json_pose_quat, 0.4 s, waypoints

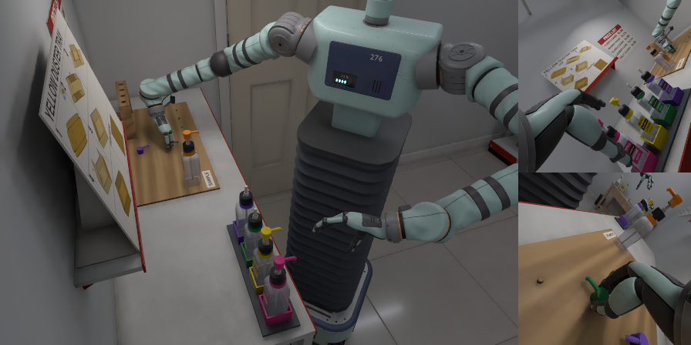R 166 -640 23, 0 0 -100, 58 81 0, 15, tips 13 23 105, 17 52 105, 4 50 105. L 480 97 226, 20 -51 -84, -24 80 -54, 81, tips 13 10 103, 18 -85 105, 4 -89 105. Base. Camera 1042 192 879, -68 -34 -65, -46 89 1
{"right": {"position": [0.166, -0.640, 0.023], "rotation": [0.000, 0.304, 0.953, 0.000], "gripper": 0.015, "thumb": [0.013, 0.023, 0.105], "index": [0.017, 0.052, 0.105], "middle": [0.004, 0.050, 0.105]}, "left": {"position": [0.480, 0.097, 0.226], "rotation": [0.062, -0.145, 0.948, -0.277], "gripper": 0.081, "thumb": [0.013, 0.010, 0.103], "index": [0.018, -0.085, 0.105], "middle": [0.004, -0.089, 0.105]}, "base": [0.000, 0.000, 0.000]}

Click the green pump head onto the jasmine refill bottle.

{"right": {"position": [0.188, -0.630, 0.055], "gripper": 0.001, "thumb": [0.013, 0.033, 0.102], "index": [0.017, 0.045, 0.103], "middle": [0.004, 0.045, 0.103]}, "left": {"index": [0.018, -0.089, 0.104]}}
